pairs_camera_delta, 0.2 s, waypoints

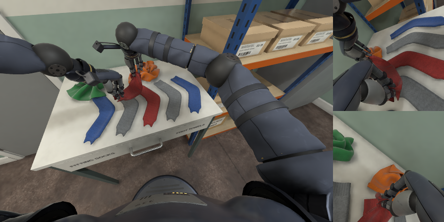R -167 -194 564, 0 61 80, -29 -76 58, 0, tips 16 37 125, 22 50 126, 7 50 126, -12 47 121, -28 49 109. L -197 -69 467, 3 60 80, -54 69 -49, 0, tips 16 -37 125, 22 -50 126, 5 -48 126, -12 -47 122, -28 -49 109. Base. Head -5 52. Camera 1228, 0 -62 -79

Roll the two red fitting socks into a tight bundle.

R: position x=+11 y=+7 z=-5 rotation rx=+0.0 ry=-2.1 rz=-2.8 thumb thumb_x=+4 thumb_y=+38 thumb_z=-20 index index_x=-3 index_y=-22 index_z=-11 middle middle_x=-2 middle_y=-13 middle_z=-7 ring ring_x=+0 ring_y=+0 ring_z=+0 little little_x=+0 little_y=+0 little_z=+0 | L: position x=+27 y=+7 z=-5 rotation rx=-0.5 ry=-0.3 rz=-3.6 thumb thumb_x=+4 thumb_y=-38 thumb_z=-20 index index_x=-3 index_y=+22 index_z=-11 middle middle_x=+0 middle_y=+11 middle_z=-6 ring ring_x=+0 ring_y=+0 ring_z=+0 little little_x=+0 little_y=+0 little_z=+0 | base forward=+0 left=+0 turn_left=+0.0 | head pan=+0.1 tilt=+0.0
